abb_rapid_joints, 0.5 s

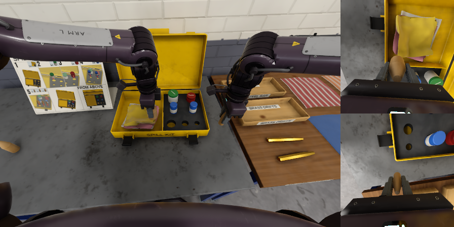R joints 128 45 -127 113 -72 20 63, 450 -222 145, 0 0 -100, 100 0 0, 22. L joints 118 21 -117 97 -70 24 74, 490 77 146, 0 0 -100, 100 0 0, 43. Torso joints 725. Base. Head 0 52. Camera 131 -5 580, 62 0 -79, 0 -100 0
T_ROB_R: MoveAbsJ [127.8,44.7,-127.4,113.1,-71.6,20.2,62.9], vmax, fine, tool0;
T_ROB_R: g_MoveTo 21.8;
T_ROB_L: MoveAbsJ [118.1,20.9,-117.0,97.1,-70.5,23.7,74.1], vmax, fine, tool0;
T_ROB_L: g_MoveTo 42.7;
Set_torso [725.3];
Set_base [0.0,0.0,0.0];
Set_head [0.0,51.5];

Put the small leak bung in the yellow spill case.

T_ROB_R: MoveAbsJ [127.9,44.9,-127.5,113.1,-71.6,20.2,62.7], vmax, fine, tool0;
T_ROB_R: g_MoveTo 16.9;
T_ROB_L: MoveAbsJ [118.1,20.7,-116.9,97.0,-70.5,23.7,74.2], vmax, fine, tool0;
T_ROB_L: g_MoveTo 38.2;
Set_base [-1.0,-8.2,-0.2];
